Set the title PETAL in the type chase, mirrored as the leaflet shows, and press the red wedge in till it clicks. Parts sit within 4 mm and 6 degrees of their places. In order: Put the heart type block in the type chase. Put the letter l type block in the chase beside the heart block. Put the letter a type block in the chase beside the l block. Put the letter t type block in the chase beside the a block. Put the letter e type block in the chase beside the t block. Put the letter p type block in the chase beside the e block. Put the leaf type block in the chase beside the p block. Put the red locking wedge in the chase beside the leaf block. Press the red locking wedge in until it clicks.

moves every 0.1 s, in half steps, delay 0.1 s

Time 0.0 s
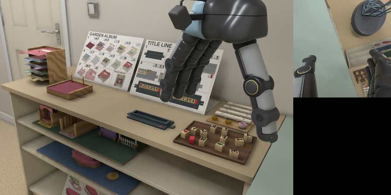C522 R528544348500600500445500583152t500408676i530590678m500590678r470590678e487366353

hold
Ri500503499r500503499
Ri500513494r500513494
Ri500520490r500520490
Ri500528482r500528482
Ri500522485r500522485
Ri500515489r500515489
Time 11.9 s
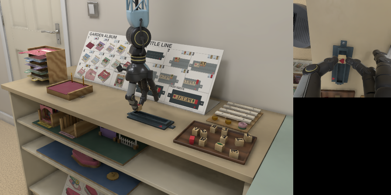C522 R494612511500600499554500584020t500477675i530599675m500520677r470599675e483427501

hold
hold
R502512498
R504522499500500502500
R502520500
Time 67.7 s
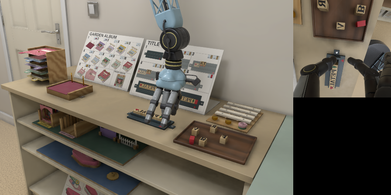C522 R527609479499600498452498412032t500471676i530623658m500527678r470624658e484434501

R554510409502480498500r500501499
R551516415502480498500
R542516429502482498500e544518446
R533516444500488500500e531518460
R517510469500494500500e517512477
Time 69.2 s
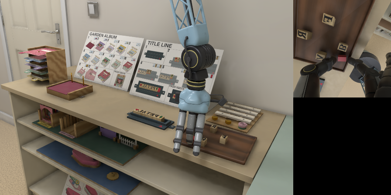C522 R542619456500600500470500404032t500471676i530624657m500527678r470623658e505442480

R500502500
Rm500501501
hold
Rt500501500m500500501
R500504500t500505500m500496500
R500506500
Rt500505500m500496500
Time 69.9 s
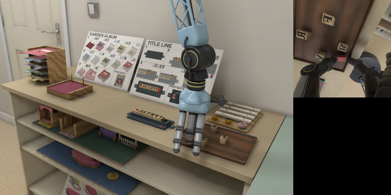C522 R542619455500600500470500404030t500472676i530624657m500526678r470623658e505443480

Rt500505500m500496500
Rt500505500
Rt500499500m500501500
R500500502t500504498i500498502m500492498r500500499
R500494502t500510496i500496504m500483494r500496503
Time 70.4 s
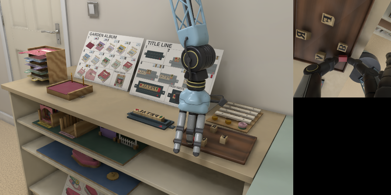C522 R542619455500600499470499404024t500477676i530624657m500525677r470623658e504443480

R500482500t500515494i500493506m500477491r500493506
R497470503i500492506m500479492r500493506
R490464520500504500500i500492506m500479492r500494504e483464521
R479462540500510500500i500492506r500495504e469462538
R467468560500516500500i500492505r500495503e458466550
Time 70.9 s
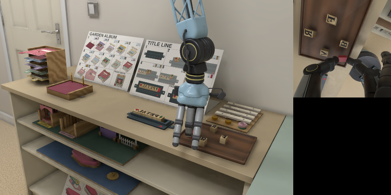C522 R541612458500600500468500405020t500479675i530615664m500522677r470611668e503437481

R460474573500518500500i500492505r500494504
R456486581500520500500i500492505
R455496584500522502500i500492505r500495503
R454506582500520502500i500492505r500497501e442510561
R457510577500518500500i500491504
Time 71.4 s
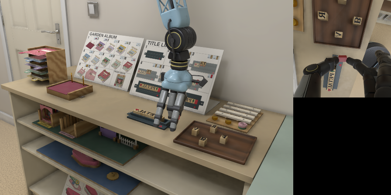C522 R529608479500600500451500413020t500479675i530603672m500522677r470604672e491431494

R464514564500516500500r500498501
R473514549500514500500i500495502r500495502
R486510528
hold
R500500500r500496502
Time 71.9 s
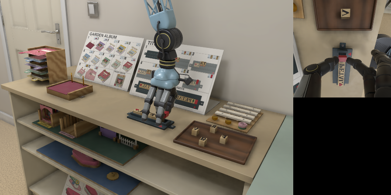C522 R522611491500600500442500419020t500479675i530595676m500522677r470598675e480434504

hold
R500500500
R500510502499502506500
R499520504498504510500
R498522502
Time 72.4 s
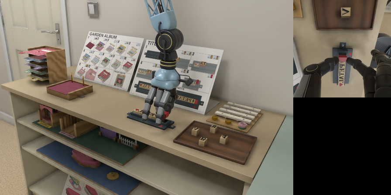C522 R521612492497600499441498419020t500479675i530594676m500522677r470595676e480436505

R500516500
R500514500
R500512502
R500510502
R498508500
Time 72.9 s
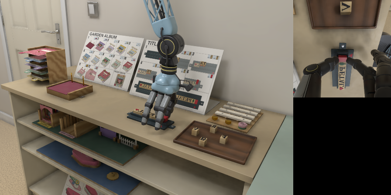C522 R521617492495600499441496420020t500479675i530594676m500522677r470595676e479442506

hold
R500502498
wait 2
R500502500t500510497m500484495
Rt500504499m500494499
Rt500499500m500501500
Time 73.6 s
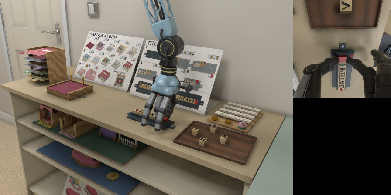C522 R521618492496600499441496420020t500479675i530594676m500522677r470595676e479443505

R500502500
Rt500499500
Rt500499500m500500499
Rt500498500m500502500
R500500500498500500500t500497500m500502500
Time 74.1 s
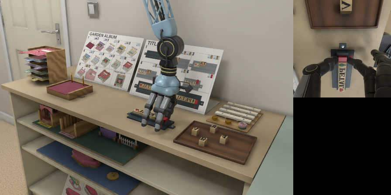C522 R521618492496600499441496420024t500477675i530594676m500524677r470595676e480443505

R500496500
R498490500t500499500m500500499
R500478500t500498500i500514493m500500501r500514493
R500470500t500497500i500520489r500517491
R505476507502498498500i500522487m500501501r500521487
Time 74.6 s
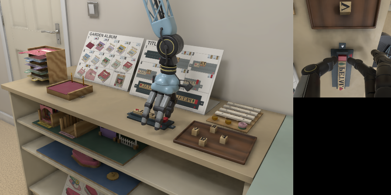C522 R521616492496600498441496420028t500474675i530597675m500526677r470597675e479441506

R510488512503498497500i500516489r500517487e498490502
R517498518501498494500i500511491
R520502523501498494500i500507494r500508493
R513506517r500505496
R505510505500500498500i500503498
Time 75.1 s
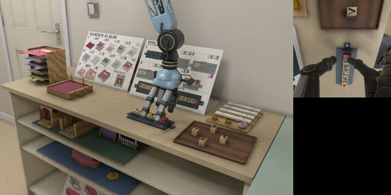C522 R524613496499600500442499419032t500471675i530622659m500526678r470621659e477438507

R502514498
R500512498
R500512500
R500516500m500502502
R502516502m500503502
